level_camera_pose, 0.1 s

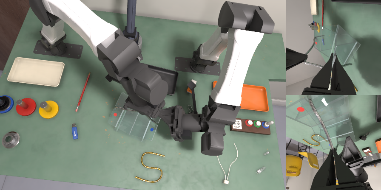R 33 617 199, 39 88 -28, 54 3 84, 4. L 97 676 216, -88 47 7, 45 87 -18, 4. Camera 1619, 6 92 38, 100 -6 0
R508654300539588472554503584004 L524669304412547507545587482004

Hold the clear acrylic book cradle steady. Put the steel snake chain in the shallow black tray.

R509643300541585468555505583000 L524669304412547508545587482001
